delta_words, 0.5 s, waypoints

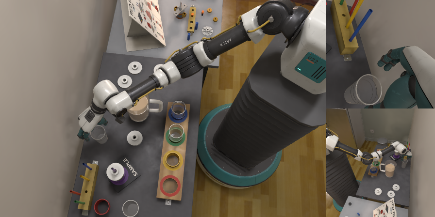R -269 1138 340, 0 100 0, -76 0 -65, 76, tips 15 2 125, 24 92 125, 7 92 125, -9 41 66, -22 39 59. Base. Camera 1275, 0 93 36, 100 0 0

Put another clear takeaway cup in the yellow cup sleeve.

R down 32 away 1 close 17t500511500i500488500m500488500r500500500l500500500 B500500500
